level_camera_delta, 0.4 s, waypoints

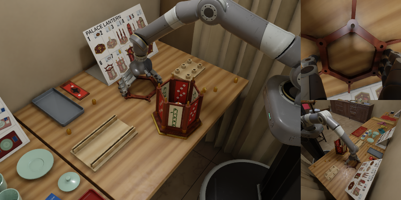R -32 955 1098, 0 100 0, -93 0 -37, 152, tips 0 -107 167, 30 104 169, 0 104 169, -30 104 169. Base. Camera 969, 1 69 72, 100 -2 0

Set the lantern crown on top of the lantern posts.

R500499500500500500500t500509506i500490507m500489507r500490507 B500500500
